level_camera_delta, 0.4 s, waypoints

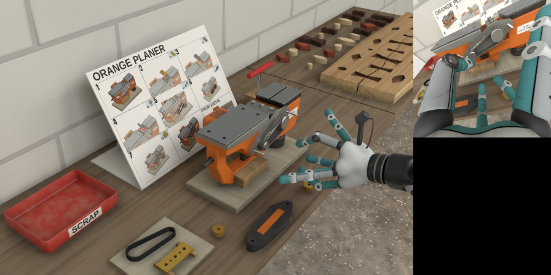R 216 578 817, -76 23 61, 33 94 5, 50, tips 0 -33 147, 112 -36 130, 19 27 147, -19 26 147, -112 -36 130. Base. Camera 698, 0 54 84, 100 0 0

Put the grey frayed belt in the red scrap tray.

R489491539521500518501t500500500i502500498m500500500r500500500l498499498 B500500500
